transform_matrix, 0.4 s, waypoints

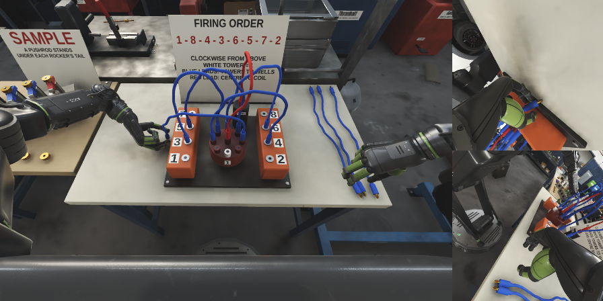R 295 -354 973, 0 0 -100, -1 100 0, 40, tips 15 19 124, 24 75 126, 6 75 125, -10 40 66, -21 39 60. L 495 213 892, 22 -89 -40, 90 2 44, 23, tips 15 -26 124, 24 -63 126, 6 -66 125, -10 -40 66, -21 -39 60. Base. Head 0 57. Camera 93 -1 1428, 54 0 -84, 0 -100 0
right matrix: -1.000 -0.006 0.004 0.295 -0.006 1.000 -0.003 -0.354 -0.004 -0.003 -1.000 0.973; gripper: 0.040; thumb: 0.015 0.019 0.124; index: 0.024 0.075 0.126; middle: 0.006 0.075 0.125; ring: -0.010 0.040 0.066; little: -0.021 0.039 0.060
left matrix: 0.382 0.899 0.217 0.495 0.457 0.020 -0.889 0.213 -0.803 0.438 -0.403 0.892; gripper: 0.023; thumb: 0.015 -0.026 0.124; index: 0.024 -0.063 0.126; middle: 0.006 -0.066 0.125; ring: -0.010 -0.040 0.066; little: -0.021 -0.039 0.060
base: 0.000 0.000 0.000
head: 0.000 0.999

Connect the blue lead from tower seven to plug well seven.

right thumb: 0.015 0.018 0.124; middle: 0.006 0.074 0.125
left matrix: 0.382 0.898 0.217 0.495 0.457 0.020 -0.889 0.214 -0.803 0.438 -0.403 0.892; gripper: 0.011; thumb: 0.015 -0.032 0.124; index: 0.024 -0.054 0.126; middle: 0.006 -0.060 0.125
